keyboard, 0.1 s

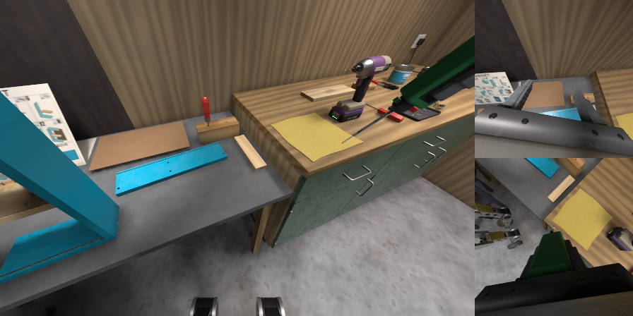R 344 98 285, -35 90 25, 21 -18 96, 42. L -276 -119 466, -24 68 69, 97 18 17, 80. Base. Head 0 44. Camera 461, 0 70 72, 100 0 0

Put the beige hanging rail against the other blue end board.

R> x10 B -2 0 -2.1
